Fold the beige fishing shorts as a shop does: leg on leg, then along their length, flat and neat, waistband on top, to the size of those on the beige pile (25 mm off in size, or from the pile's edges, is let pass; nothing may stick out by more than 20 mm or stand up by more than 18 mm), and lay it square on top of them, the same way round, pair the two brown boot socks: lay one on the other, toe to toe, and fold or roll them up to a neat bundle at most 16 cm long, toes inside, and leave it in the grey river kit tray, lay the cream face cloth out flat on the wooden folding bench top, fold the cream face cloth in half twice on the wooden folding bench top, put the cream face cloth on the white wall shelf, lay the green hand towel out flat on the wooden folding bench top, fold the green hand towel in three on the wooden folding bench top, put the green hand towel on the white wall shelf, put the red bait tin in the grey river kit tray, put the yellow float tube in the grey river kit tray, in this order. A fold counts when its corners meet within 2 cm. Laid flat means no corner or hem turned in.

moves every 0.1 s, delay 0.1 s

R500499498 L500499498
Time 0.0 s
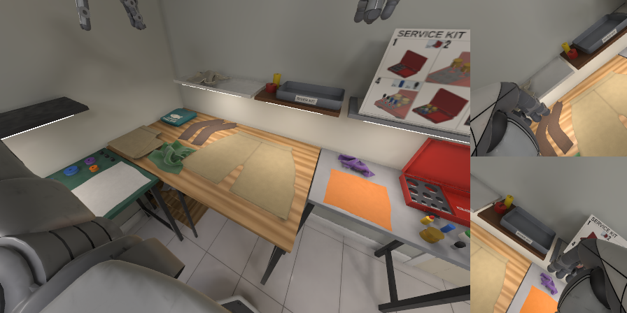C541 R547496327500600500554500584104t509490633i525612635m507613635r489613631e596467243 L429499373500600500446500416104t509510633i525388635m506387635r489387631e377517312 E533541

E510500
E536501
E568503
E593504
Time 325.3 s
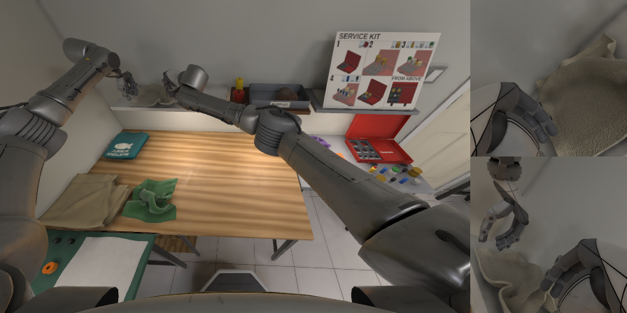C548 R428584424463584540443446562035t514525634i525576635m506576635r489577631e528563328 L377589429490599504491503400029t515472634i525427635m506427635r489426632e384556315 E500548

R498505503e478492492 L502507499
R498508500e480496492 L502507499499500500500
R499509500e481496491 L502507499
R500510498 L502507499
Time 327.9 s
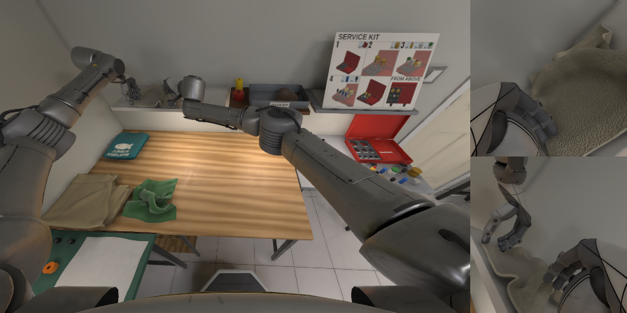C548 R428590421464584541445445563062t512512634i525589635m506590635r489590631e529563329 L377595430490599503491502400029t515472635i525426636m506427635r489426632e387558317 E500548

R499506493500501500500 Lt500502499
R499508494
R499510494500501500500
R499509495 Lt500501500
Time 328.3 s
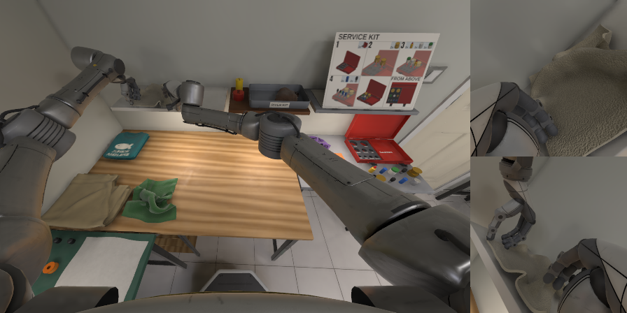C548 R427593420465584542446446564062t512512634i525589635m506590635r489590631e529566329 L377595430490599503491502400030t515473634i525426636m506427635r489426632e386558317 E500548

R498508495500501501500 Li500497500
R499505497
Lt500500501
Lt500497500i500502500m500501500r500503500
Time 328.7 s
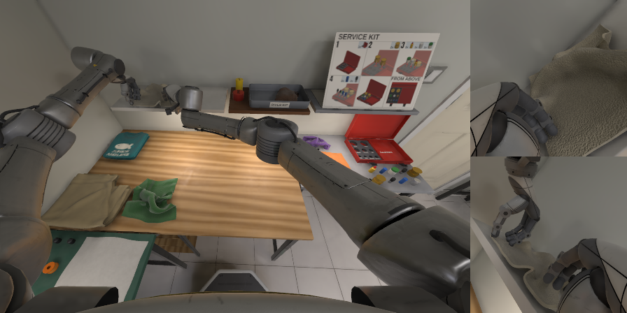C548 R426596419465584542447445565062t512512634i525589635m506590635r489590631e528569327 L377595430490599503491502400030t515473634i525426635m506427635r489426632e386558317 E500548

Lt501490498i499507499m500503499r500506500
Lt501485496i499510498m500505498r500506500
Lt500491498i499507499m500504499r500505500
Lt499499500i500502500
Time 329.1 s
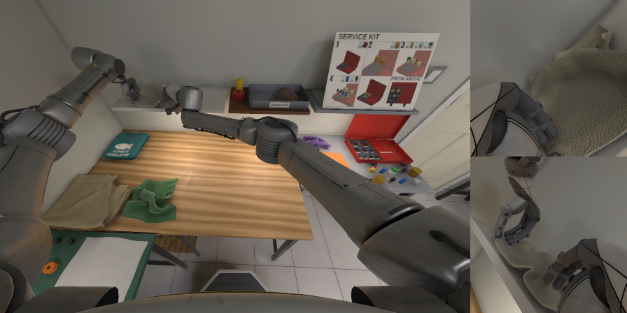C548 R426596419465584542447445565062t512512634i525589635m506590635r489590631e528569327 L377596430490599503491502400015t517463632i524433634m506430634r489432632e387558317 E500548

R501500497 Lt499504501m500500501r500502500
R501501497 Lr500502500
R501503498 Lt499503501
R502505499e494498499 Lt499503501i501499500
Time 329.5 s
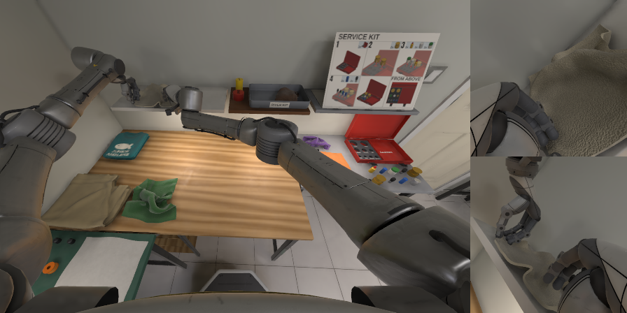C548 R426597418465584542447445565062t512512634i525589635m506590635r489590631e528570327 L377596430490599503491502400017t516465632i524433634m506431635r489435632e386558317 E500548

R502506498 Lt499503501r500501500
R502505498 Li500499501
R502505498e494499499 Li500499501
R502505498e494497500 Lt499502501
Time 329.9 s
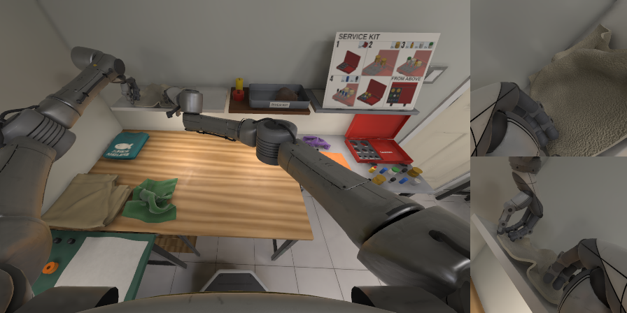C548 R426600418465584542447445565062t512512634i525589635m506590635r489590631e528570327 L377595430490599503491502400019t516467633i524433635m506431635r489436632e387558317 E500548

R502504499
R501503498 Lr500501500
hold
Lm500501500
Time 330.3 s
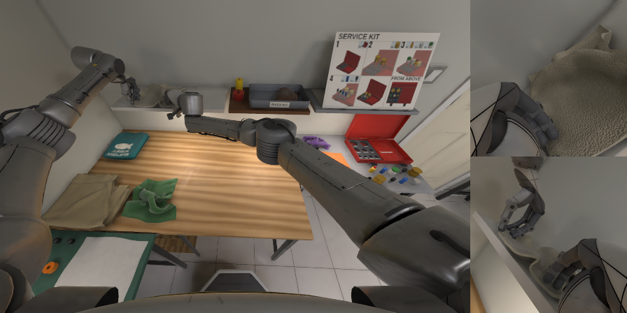C548 R426601418465583542447445565062t512512634i525590635m506590635r489590631e528570327 L377595430490599503491502400020t516468634i524433635m506431635r489436632e386558317 E500548

Rm500499501
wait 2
R502500497i500499500
R503500495
R503501493m501498500
R504501492
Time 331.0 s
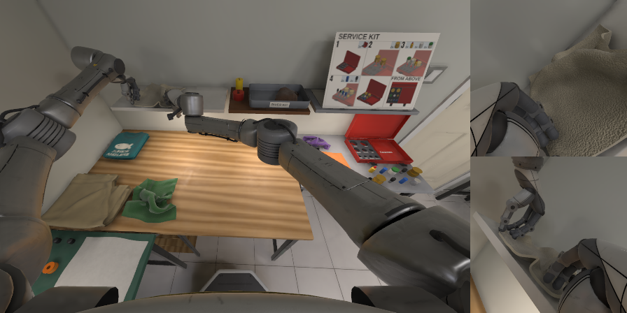C548 R426601418465583543447445564062t512512634i525590635m506591636r489590631e529570327 L377595430490599503491502400019t516468634i524432635m506432635r489437632e387558317 E500548

R504500491m500497499
R505500491i500498500m500497499e506498503
R505500491
R504500491
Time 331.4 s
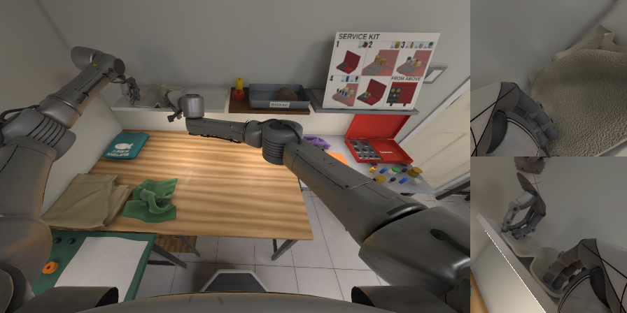C548 R427601415465583543447445564062t512512634i525590635m507590635r489590631e533571328 L377595430490599503491502400019t516468634i524432635m506432635r489437632e387558317 E500548

R503501492
R502501493i500498500
hold
hold
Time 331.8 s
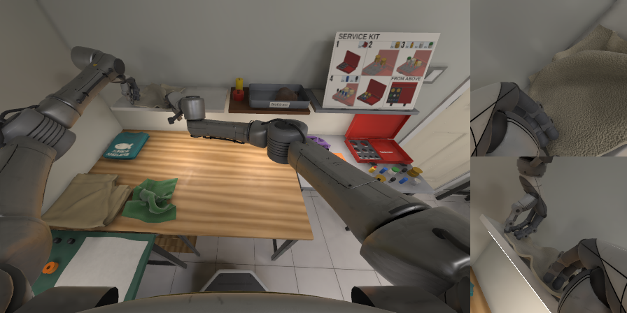C548 R428601412465583543447445564062t512512634i525590635m507590635r489590631e536572329 L377595430490599503491502400019t516468634i524432635m506432635r489437632e387558317 E500548

Rm499497500
Ri500497500
Rt500502500r500499500 Lt500498499i500502500m500501500
R501500499t501505500i500495500m500495500r500495500 Lt501486496i499508498m500504499
R501499499 Lt503471489i498517494m500509497
R500499500t501504500i500495500m500495500r500495500 Lt505462481i497522490m500512495r500501500
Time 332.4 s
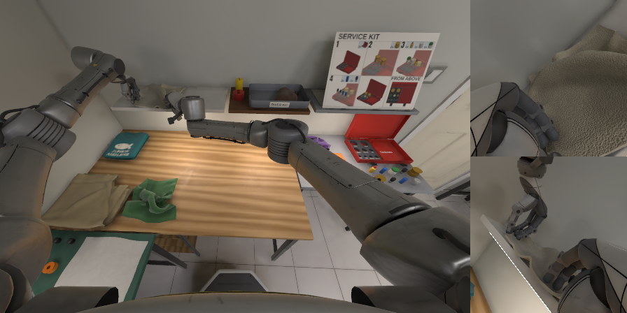C548 R428601412465583543447445564058t513515634i525589635m506589635r489587631e536571329 L377595430490599503491502400008t517460632i524437634m506435634r489437632e387558317 E500548

R500499500t501504500i500495500m500495500r500495500 Lt503471484i498518492m500510496r500502500
R500498499i500495500m500495500r500495500 Lt503473485i499519492
R500498499t501503500i500495500m500495500r500495500 Lt502478488m499509497r500502500
R500498499t500503500i500495500m500495500r500495500 Lt502478487i497518492m499510496r500503500
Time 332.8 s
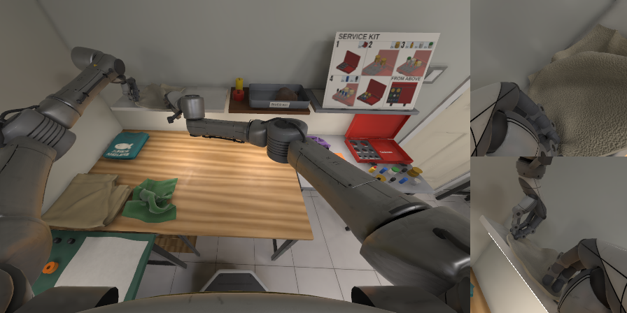C548 R428600412465583543447445564050t513519634i525585636m506585635r489581631e536571329 L377595430490599503491502400000t519448628i526442633m507439633r489439632e387558317 E500548

R500498500t500503500i500495500m500495500r500495500 Lt502477487m499511496r500504500
R500498500t500503500i500495500m500495500r500495500 Lt502476487i493518492r500504500
R500498499t501503500i500495500m500494500r500495500 Lt502476487m500511496
R500498499t501503501i500494500m500494500r500495500 Lt502476486r500502500
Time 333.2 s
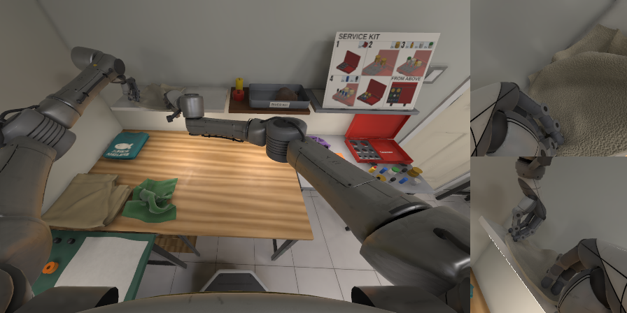C548 R427599413465583542447445564042t514523634i525580636m506581636r489575631e535570329 L377595430490599502491502400000t520447628i529444633m506441634r489443632e387558317 E500548

R500498500t501503501i500494500m500494500r500495500 Lt502475485i492518492m499512495r500502500
R500498500t501504500i500494499m500494499r500495500 Lt503474485r500502500
R500498500t501506500i500493500m500494500r500495500 Lt503474485i493520491m499512495
R500498500t501506500m500494500r500495500 Lt502475485i496526487r500502499
